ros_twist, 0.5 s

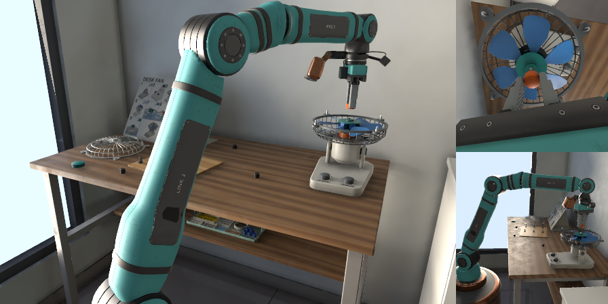R 638 -526 242, -1 0 -100, -100 -3 1, 28. Base. Camera -497 -293 441, 94 14 -32, 14 -99 0

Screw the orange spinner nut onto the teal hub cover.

twist: {linear: {x: 0.002, y: -0.002, z: -0.047}, angular: {x: 0.01, y: -0.02, z: 0.00}}
gripper: {position: 0.000}
cmd_vel: {linear: {x: 0.000, y: 0.000}, angular: {z: 0.000}}
